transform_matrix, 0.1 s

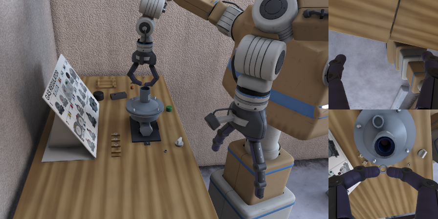R 366 -327 219, 2 1 -100, -80 60 -1, 10, tips 0 -13 130, 0 13 130. L 398 293 321, 0 0 -100, 0 -100 0, 126, tips 0 75 146, 0 -74 147. Base. Camera 744 649 714, -38 -78 -49, -91 41 5
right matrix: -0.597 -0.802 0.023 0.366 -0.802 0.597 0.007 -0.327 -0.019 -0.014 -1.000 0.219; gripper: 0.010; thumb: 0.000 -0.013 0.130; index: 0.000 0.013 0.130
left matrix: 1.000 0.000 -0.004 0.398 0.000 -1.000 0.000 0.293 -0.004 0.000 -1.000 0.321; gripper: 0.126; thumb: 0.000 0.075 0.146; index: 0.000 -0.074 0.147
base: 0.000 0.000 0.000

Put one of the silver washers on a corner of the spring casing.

right matrix: -0.669 -0.744 0.002 0.312 -0.744 0.669 0.007 -0.365 -0.007 0.003 -1.000 0.215; gripper: 0.000; thumb: 0.000 -0.009 0.127; index: 0.000 0.005 0.126
left matrix: 1.000 0.000 -0.002 0.397 0.000 -1.000 0.001 0.293 -0.002 -0.001 -1.000 0.321
